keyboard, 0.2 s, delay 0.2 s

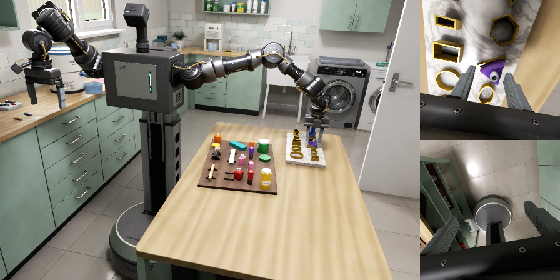R -560 341 1065, 0 100 0, -96 0 29, 110. L 530 597 1417, 0 100 1, 97 0 -23, 48. Base. Camera 665, 1 40 92, 100 -3 0

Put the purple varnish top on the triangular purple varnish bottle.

L> a38 r10 s15 q2 x16
